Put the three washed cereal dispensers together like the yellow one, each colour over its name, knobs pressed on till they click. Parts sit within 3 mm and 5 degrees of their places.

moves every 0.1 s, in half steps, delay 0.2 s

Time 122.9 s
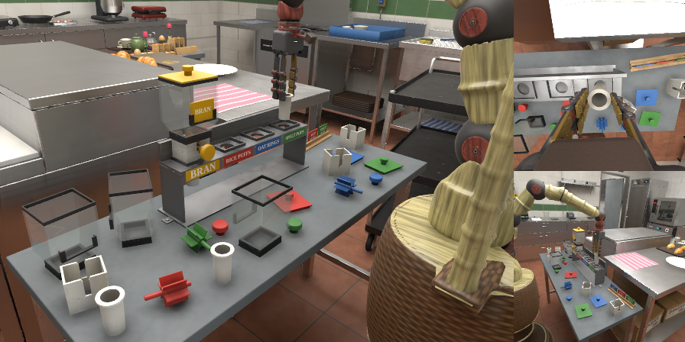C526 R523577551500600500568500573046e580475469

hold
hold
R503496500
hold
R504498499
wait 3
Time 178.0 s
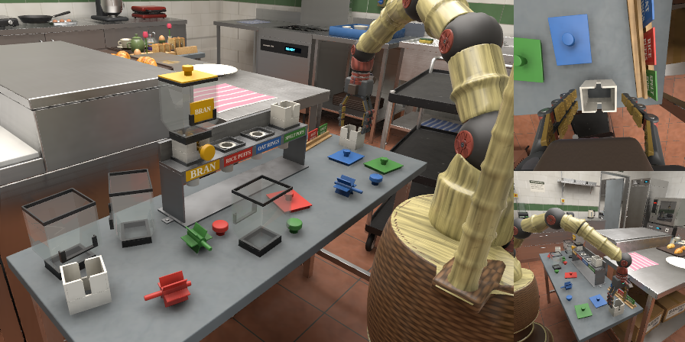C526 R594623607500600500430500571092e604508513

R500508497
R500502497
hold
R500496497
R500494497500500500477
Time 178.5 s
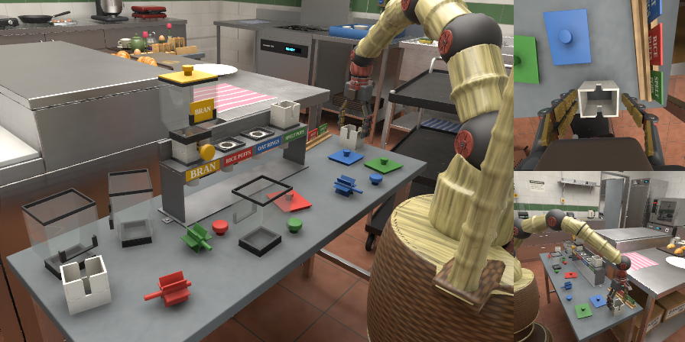C526 R594627607500600501430500571092e604510514

hold
R500496497
hold
hold
hold
hold
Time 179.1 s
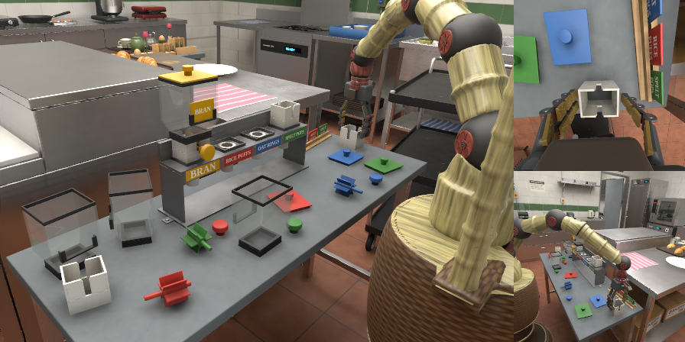C526 R594626607500600500430500571083e604510514

hold
hold
R500496497500500500495
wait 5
R499488496
R497480491500502500500
R493462482500508500500
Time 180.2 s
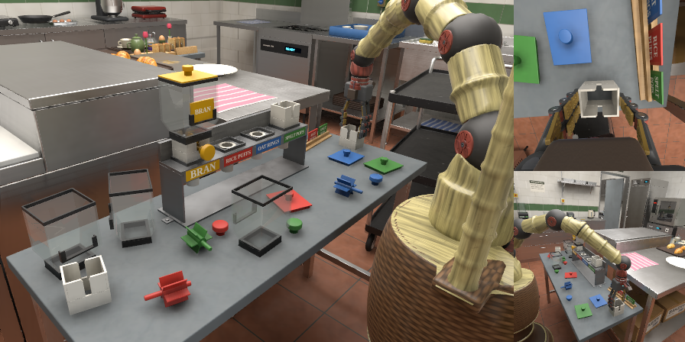C526 R594626607500600500430500571073e604510513

R486448466500512500500
R477432447500520500500
R470426432500526500500
R467424420500530500500
R466424416500530500500
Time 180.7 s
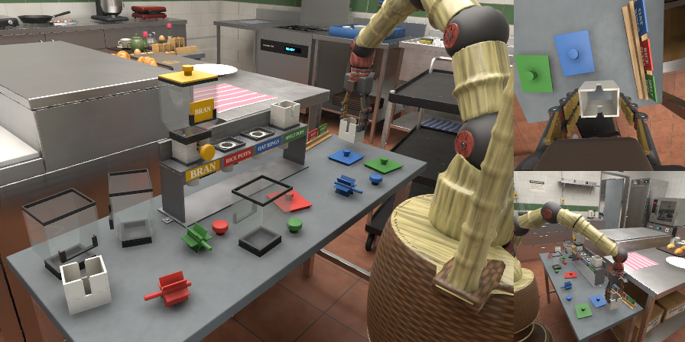C526 R590614598500600501440499580073e602497504

R465424415497532500500
R463424416497532500500
R463424416497532500500
R463424413497532500500
R463424413499532501500
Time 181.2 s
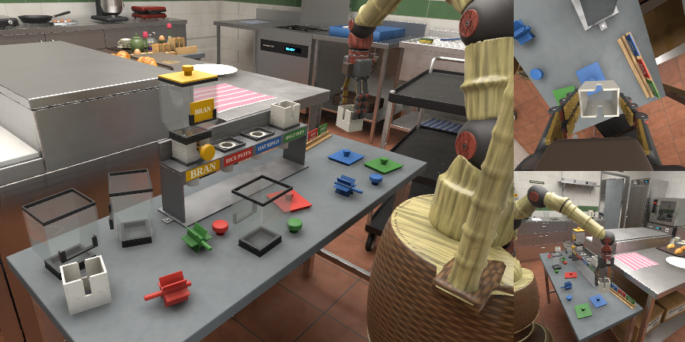C526 R581596577500600501464499593073e600481484

R462424415500532500500
R456432417499532499500
R449442419497534500500
R436460420497534500500
R428474420499532501500
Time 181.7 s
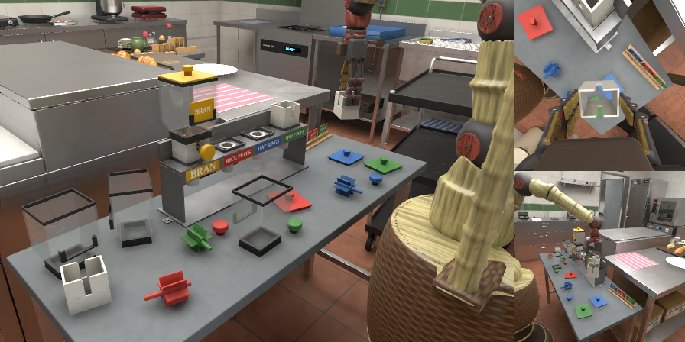C526 R571580556500600501492499600073e599469464

R419488419499532501500
R415494421499532501500
R412496424499532501500
R412496424499532501500
R412498429499532501500
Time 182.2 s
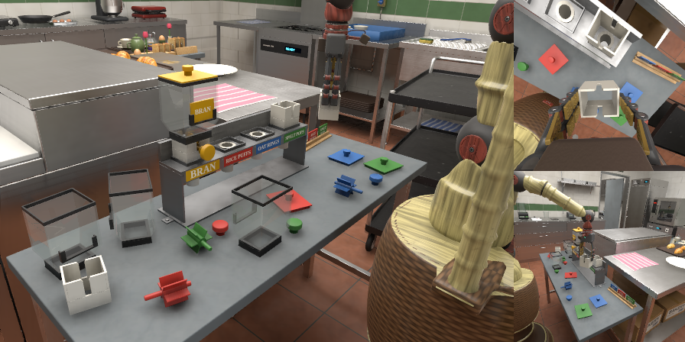C526 R550577536500600501520499598073e596466452

R411500436500532500500
R406504455499532501500
R401510473499532501500
R398516498499532501500
R395518515500532503500
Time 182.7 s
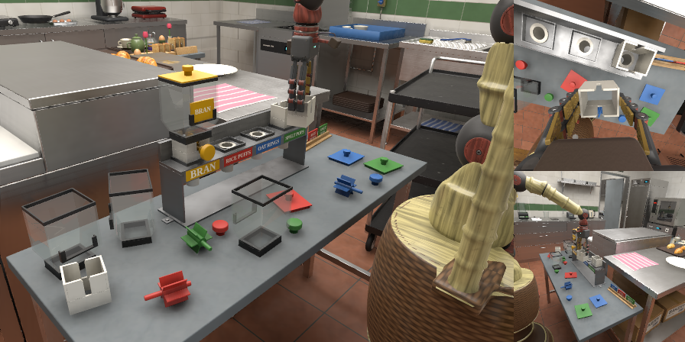C526 R527578523501600501547499588073e589467450

R402518522500530503500
R416516523501526501500
R439510517501518501500
R463506511501512501500
R484500507
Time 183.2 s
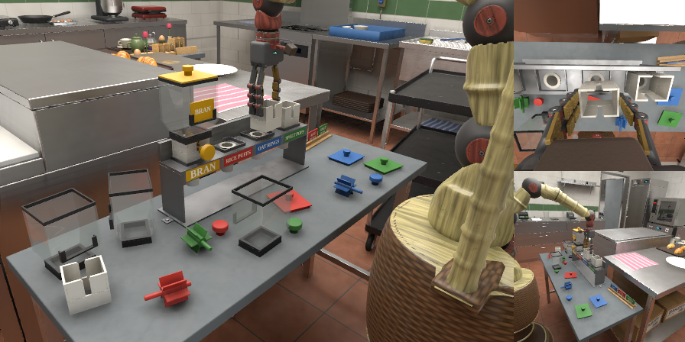C526 R504583527501600500566499575073e574474459

hold
R501496501500500503500
hold
hold
hold
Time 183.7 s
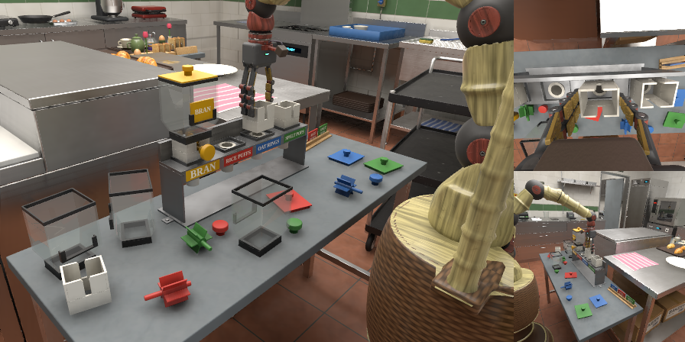C526 R502583528500600500568500573073e573475460

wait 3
R504496501
R506496503
R506496503
hold
hold
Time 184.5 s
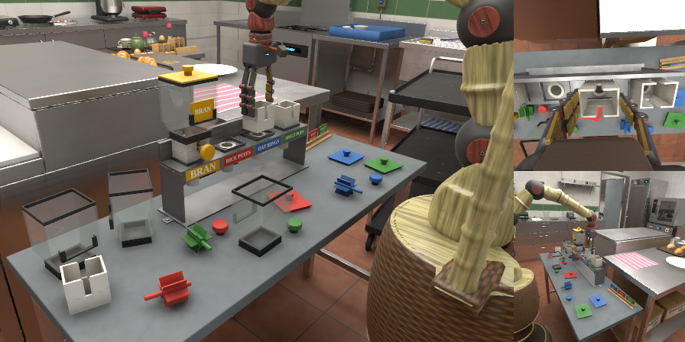C526 R502583528500600500568500573073e573475460

R504498499503500500500
R504500499507500502500
R504502496510500502500
R504504496511500503500
R503508494508498503500
R503506497506500503500
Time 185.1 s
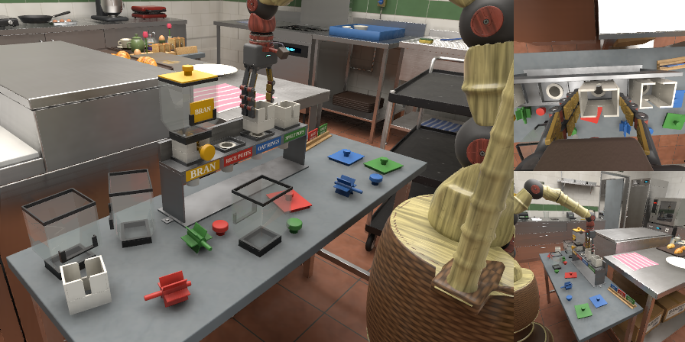C526 R503584528499600505568497573073e574474458

R503504497
R503502497
R503502497
R503502497497500500500
R503502500493500498500
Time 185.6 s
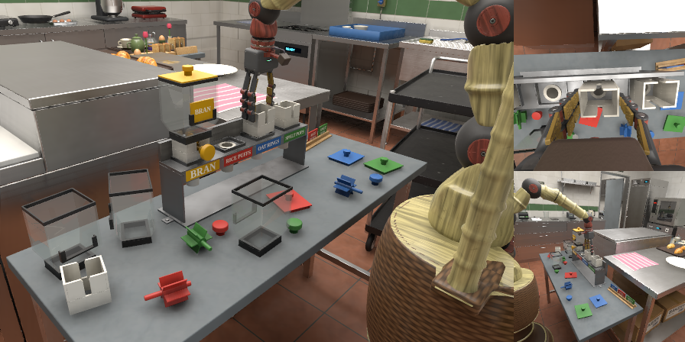C526 R503586527498600509568495573073e575474457

R503506503490500498500
R503508506490498498500
R504508504493498498500
R504504504494500500500
R504502501496500499500
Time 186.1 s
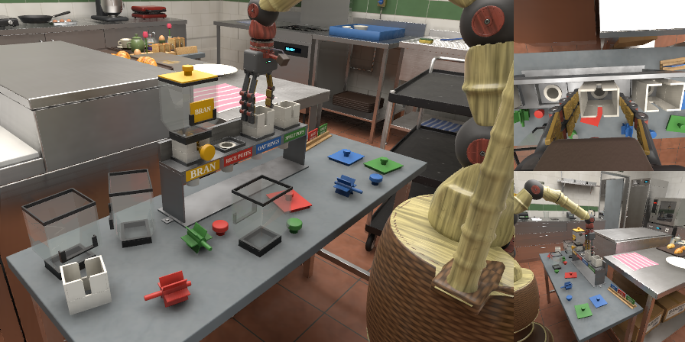C526 R502588528499600503568499574073e572476460

R504498501499500499500
hold
hold
R504496501500500500511
hold
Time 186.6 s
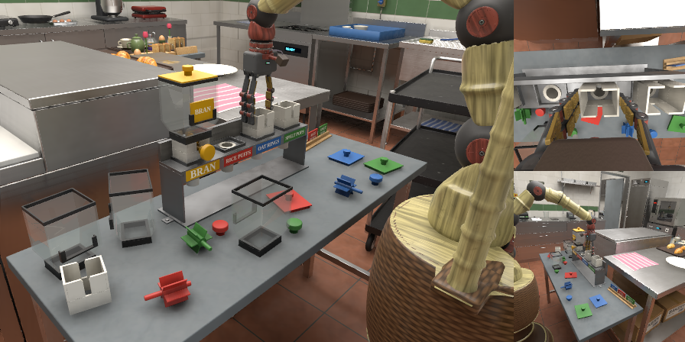C526 R502589528499600500568501573073e572476462

hold
hold
hold
hold
R501498499
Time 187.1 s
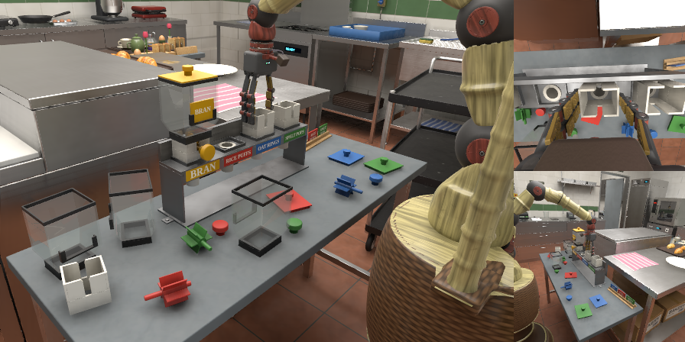C526 R502589528499600500568501573079e572476462

hold
hold
hold
R503490500
R503482500
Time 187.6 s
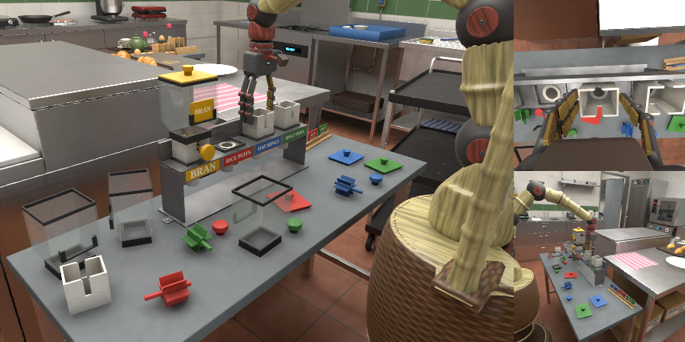C526 R502589528499600500568500573084e572476462

R503466497
R504454493500500500508
R507450479500502500500
R512456461500504500500
R518476432500506500500
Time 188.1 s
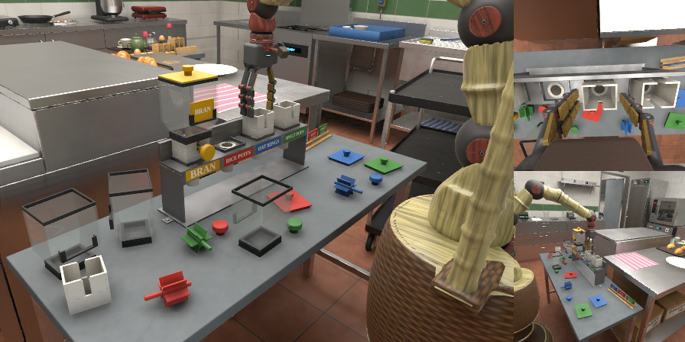C526 R503581527499600500568500573084e574474459

R523492411500506500500
R526510394499506499500
R526516389499506499500
R517520389499506499500
R506522391500506500500
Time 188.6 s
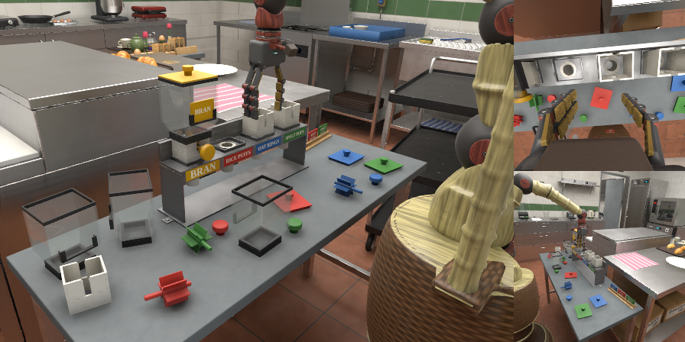C526 R507581504499600501572500569092e583468445

R482522398499506501500
R462524403497506500500
R441524410497506500500
R428524414497506500500
R422524414
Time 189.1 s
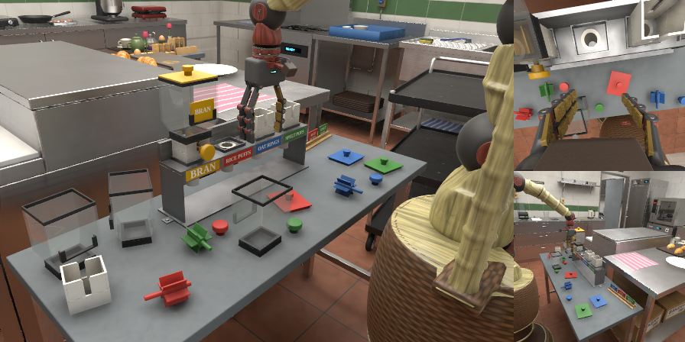C526 R501587479500600501576499565092e583467437

R422524414499504501500
R422524414499506501500
R422524414499506501500
R419524414499506501500
R419524414499506501500
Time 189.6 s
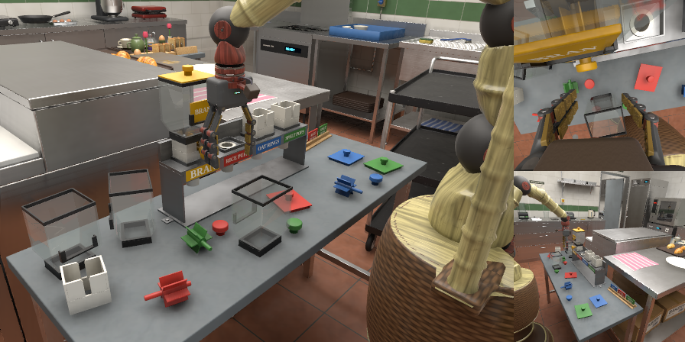C526 R481594457501600501579499562092e568472434

R421524415500506503500
R422524414500506503500
R422524414497506503500
R419524414497506503500
R421526415499506501500
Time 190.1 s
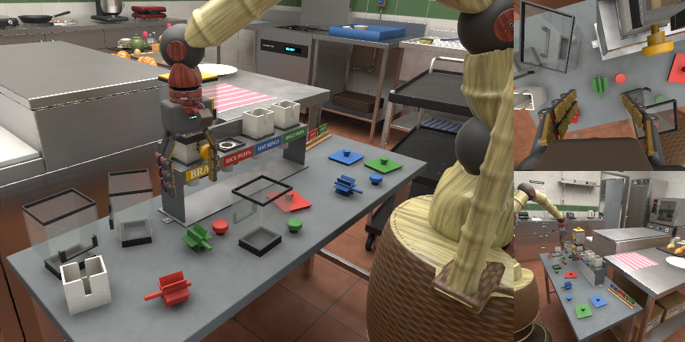C526 R461601435501600501582499557092e552480427

R421524415499506501500
R419526417500506503500
R419528417500506503500
R416530419499506501500
R418532424499506501500
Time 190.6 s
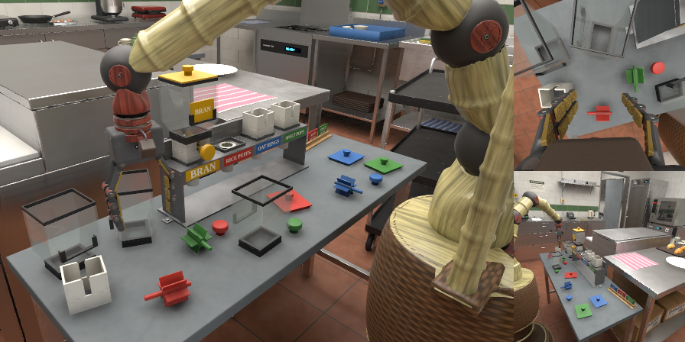C526 R441608414501600501585499553092e535493418

R422532434
R433528445499504504500
R451518461
R471510475
R487502490499502501500
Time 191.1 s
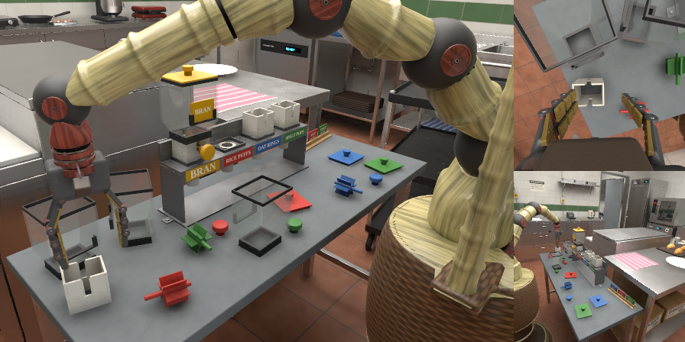C526 R423616398501600501587499549092e521509410

R497500497
hold
hold
hold
hold
hold
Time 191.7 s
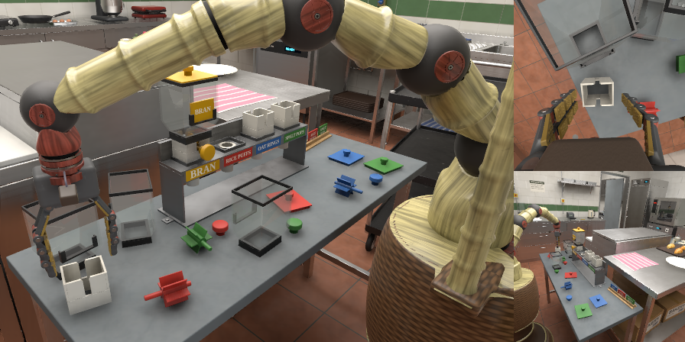C526 R421616397500600500587500549092e519512410

hold
R501500499
R500506500
R500518500
R500528500500500503500
R500532500
R500530500
R503522500
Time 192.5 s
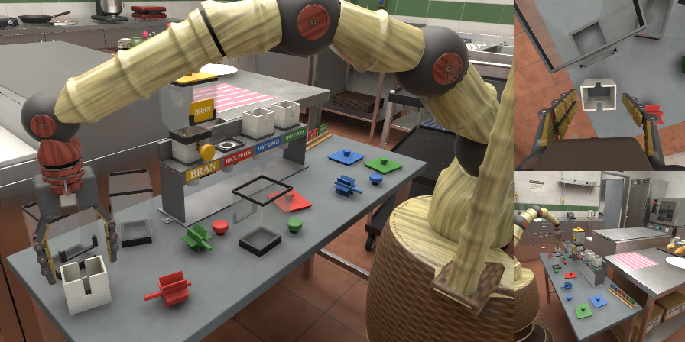C526 R420622396500600500587500548092e518514410

R503514500
hold
hold
R503496500500500500477
hold
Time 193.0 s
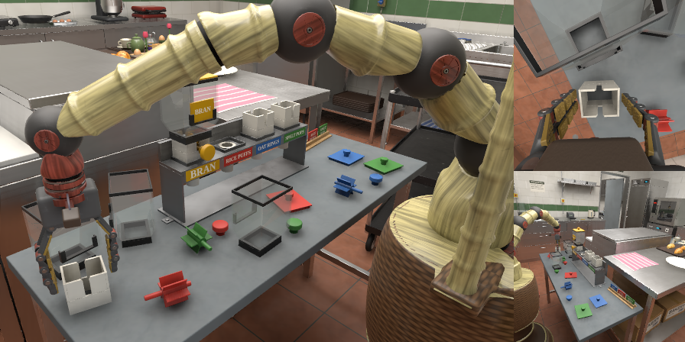C526 R420626397499600500587500549092e517516409

hold
hold
hold
hold
hold
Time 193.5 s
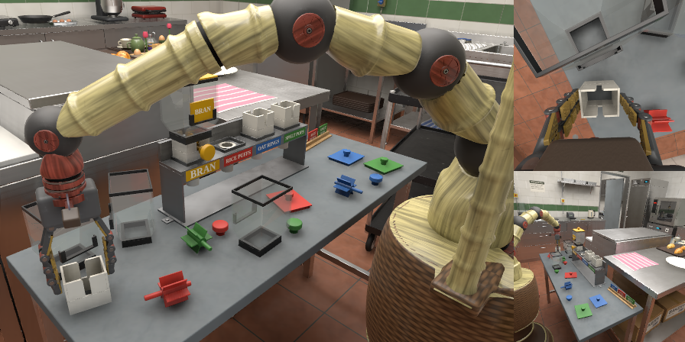C526 R420626397500600500587500548074e517516409

hold
R503496500500500500495
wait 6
R506488500
R510480504
R520468514500498500500
R533460529
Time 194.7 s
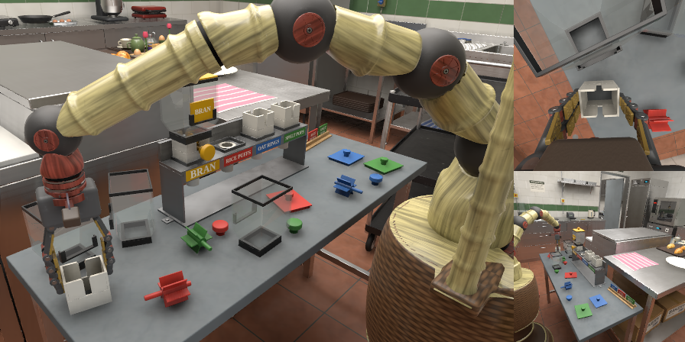C526 R420625397500600500587500549073e518515410

R550450546500496500500
R567448561500496500500
R577450571500496500500
R581452572501496499500
R582454573501496499500
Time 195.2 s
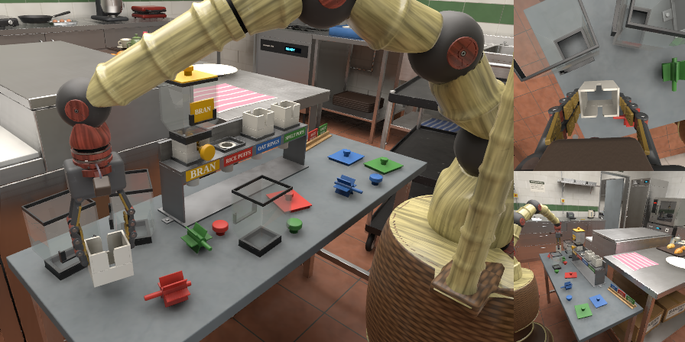C526 R433615409499600500586501551073e529500416

R581454572500494497500
R579448573
R575444575500496497500
R572440575501496499500
R571436573501494499500
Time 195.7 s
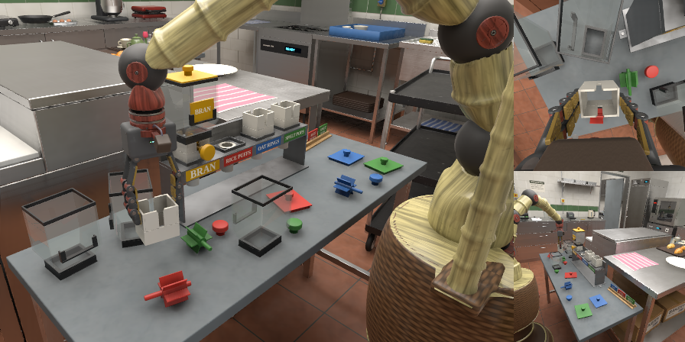C526 R453603427499600499584501555073e546484425

R571434573501494499500
R568434573
R568434573501496499500
R568432573501494499500
R569432575501494499500
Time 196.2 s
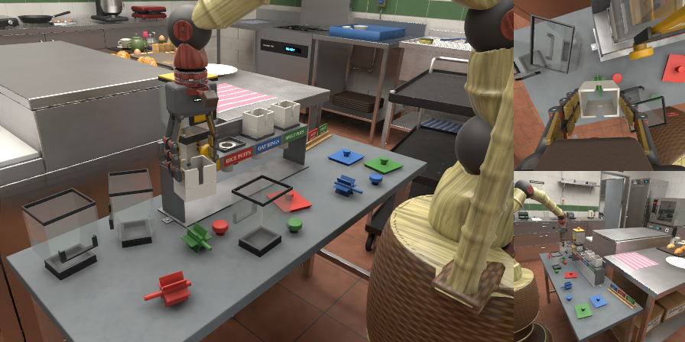C526 R470588446499600500581501558073e564473430

R569432575500496497500
R568434573500496497500
R568434573501494499500
R568434573
R569432575501496499500
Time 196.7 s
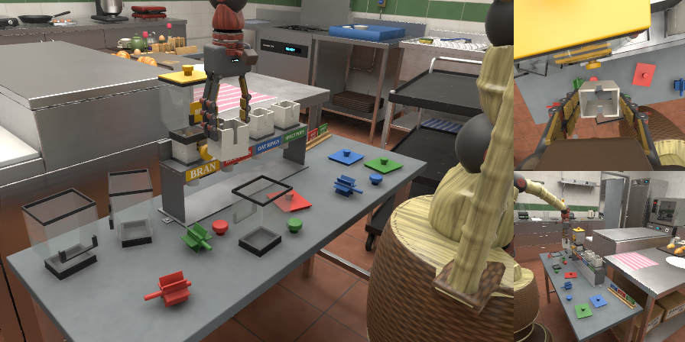C526 R487573464499600500578501562073e581466433

R561432575501496499500
R550434574500494497500
R523436575500494497500
R495440575501496499500
R463442574501496499500
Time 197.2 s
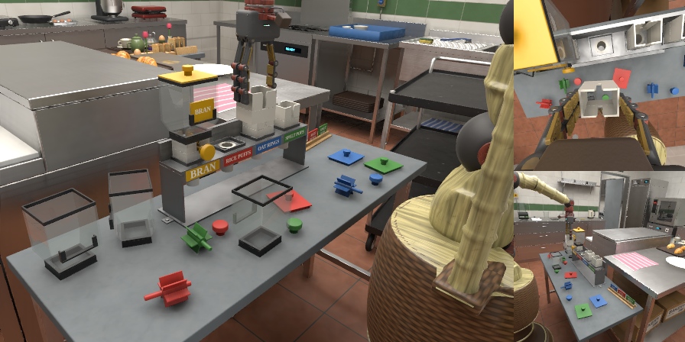C526 R500557482499600499576501565073e590463435

R442444573501496499500
R431450570500494500500
R434464564501494501500
R447490551
R463522536501496501500
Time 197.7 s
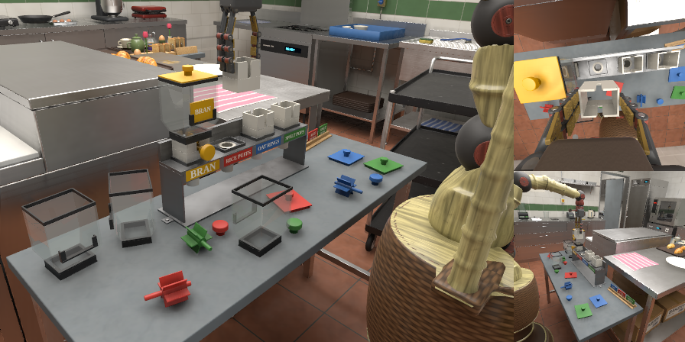C526 R486545500500600499573500569073e575467445

R480562519501494501500
R491590508501494501500
R501608501501496501500
R504610499501496501500
R504604499501496501500
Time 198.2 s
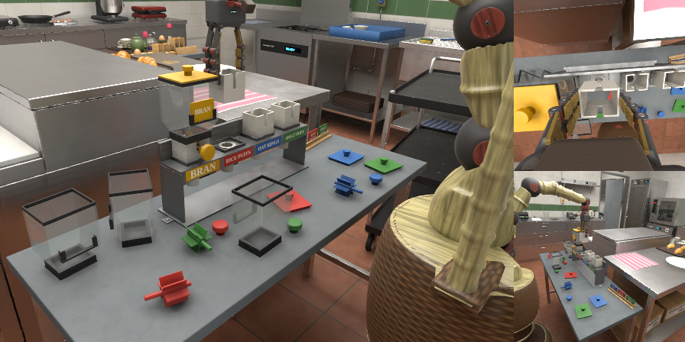C526 R480561505500600500570500571073e568472450

R503588500500496500500
R503562500
R504538499499498501500
R504514499
R504500499
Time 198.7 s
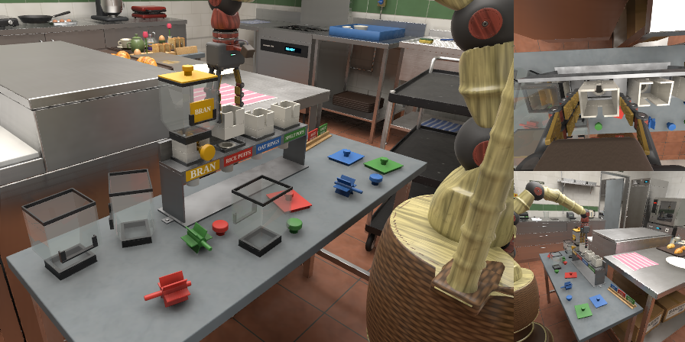C526 R480582505500600500568500573073e564476453

hold
hold
hold
hold
hold
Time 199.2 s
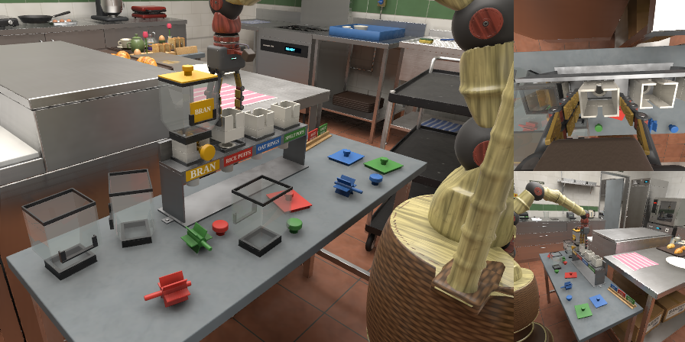C526 R480583505500600500568500573073e564476453

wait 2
R504498499504500501500
R503502497507500502500
R503504494511500500500
R503506494513500502500
R504506496510500502500
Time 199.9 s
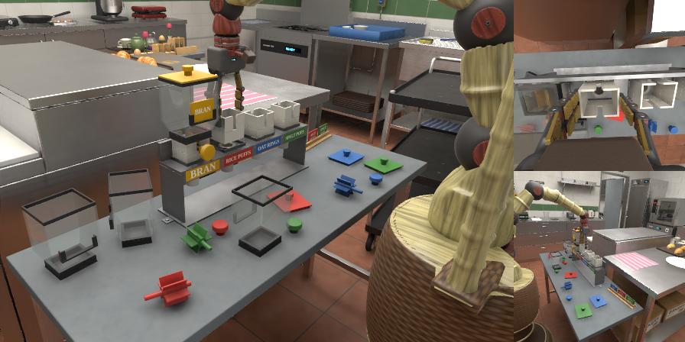C526 R481584505499600504568498573073e565476451

R506506497507500502500
R506506497
R503504497
R503502497497500500500
R501502499
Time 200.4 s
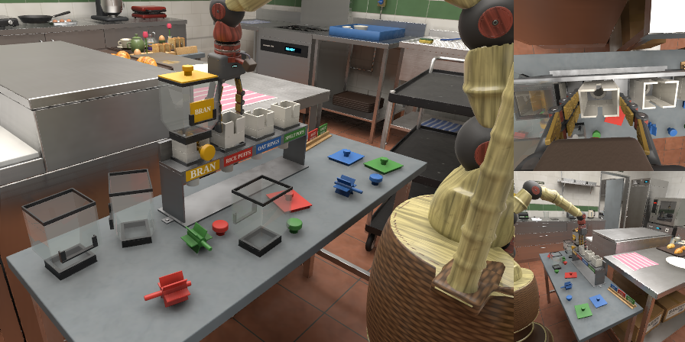C526 R481586504498600510568494573073e565475449

R501502501493500498500
R503504503493500498500
R503506506490500498500
R504506504492500500500
R504504504
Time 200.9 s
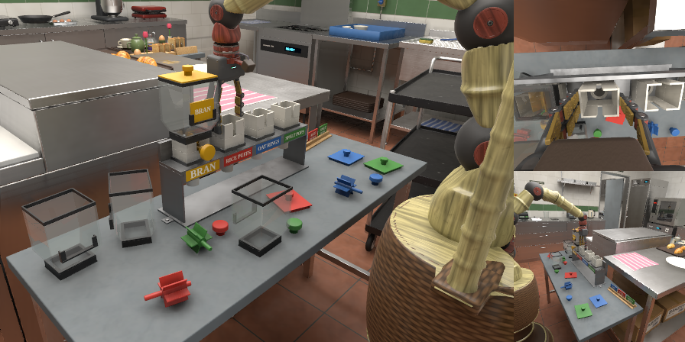C526 R481588504500600504568497573073e563477452

R503502503497500500500
hold
hold
hold
hold
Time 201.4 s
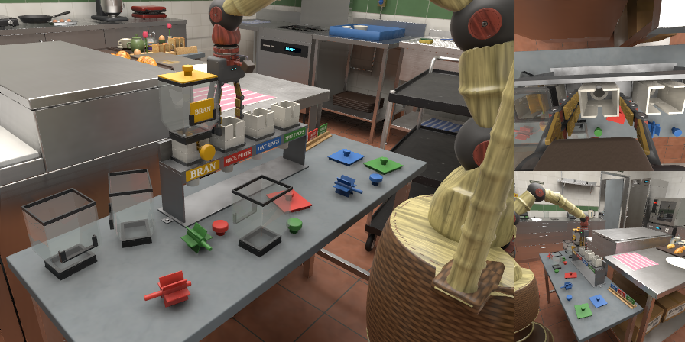C526 R480589505500600501568499573073e562478454

R503496500500500500511
hold
hold
hold
hold
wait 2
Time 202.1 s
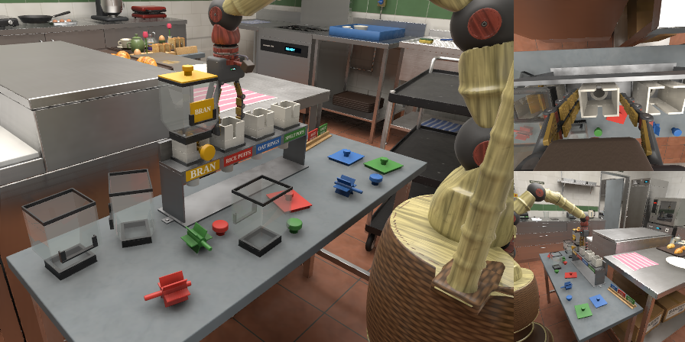C526 R480589505500600501568499573084e562478454

hold
R504490499
R504482499
R503466500
R503450500500500500469
R501428501
R503412500500502500500
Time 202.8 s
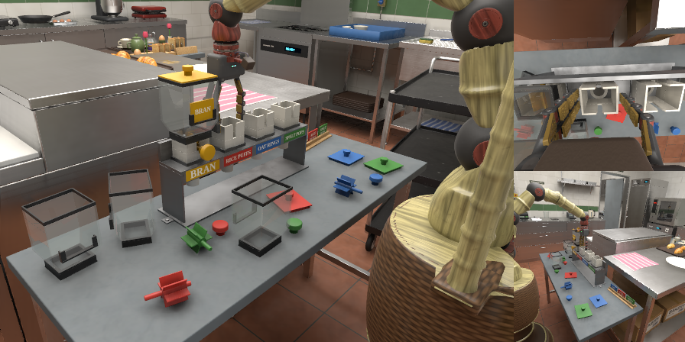C526 R481585505500600501568499573084e564476453

R501396499
R501386499500504500500
R503382500
R504386499
R513404490499502499500
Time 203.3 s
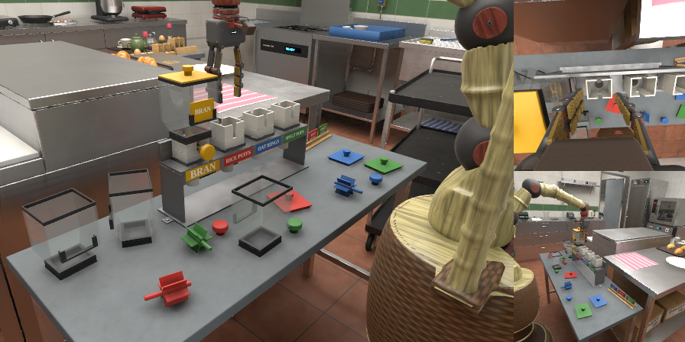C526 R480561505500600502569499572057e569472449

R524428479
R544466463500504500500
R560498447
R573524435
R576538432499502499500
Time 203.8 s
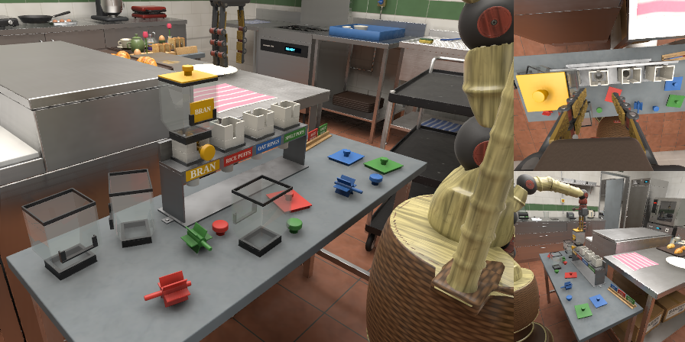C526 R486544500500600501571499570053e578466443

R565550432
R548558434497502500500
R519566437497502500500
R494572439499504499500
R471580442
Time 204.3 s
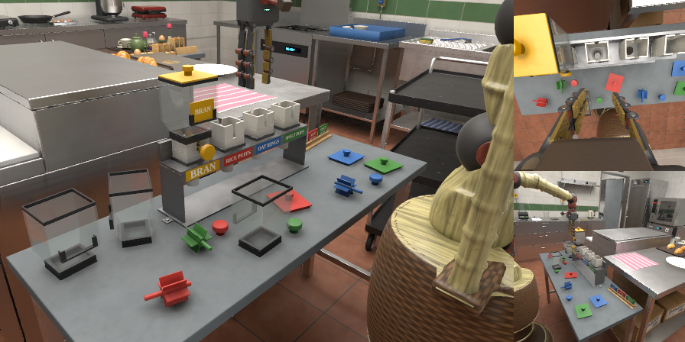C526 R501556483500600501572500569053e591463434

R460584444500502500500
R457588444499502501500
R457586444
R457586444499502501500
R454584444
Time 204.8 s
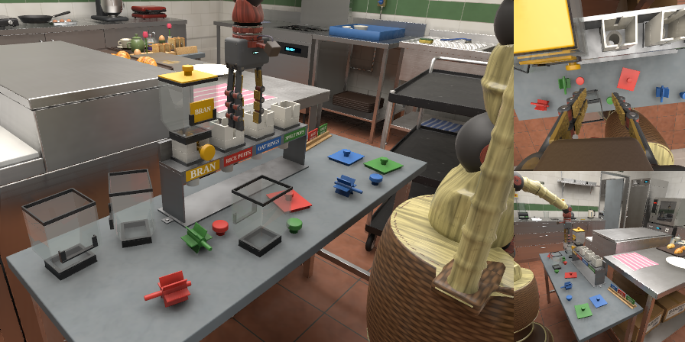C526 R492578468501600501574499568053e580467434

R453582443500502503500
R450580440500502503500
R447576437500504503500
R444570437
R447562443
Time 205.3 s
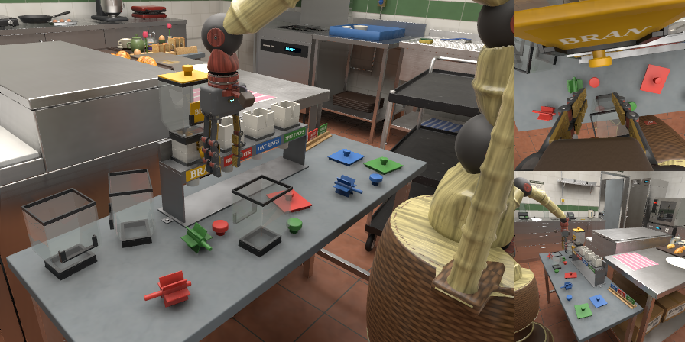C526 R480600453501600501575499566053e563475433

R454550450499502501500
R467534463
R479520476
R490506490
hold
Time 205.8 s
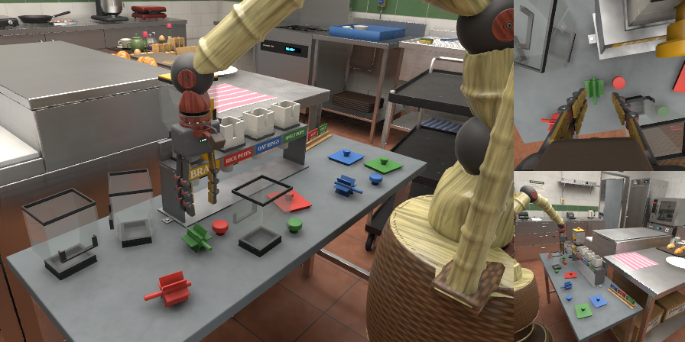C526 R468614441501600501576498565053e551483430

hold
hold
hold
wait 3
R501502499
R500508500
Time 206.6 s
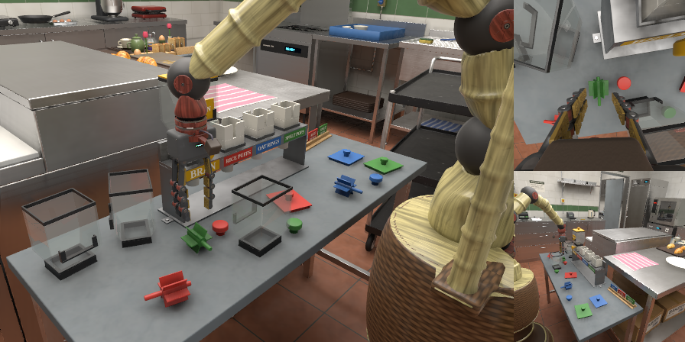C526 R467614440500600501576499565053e551483430

R500516500499500501500
R500524500
R501532501
R503536500
R503534500
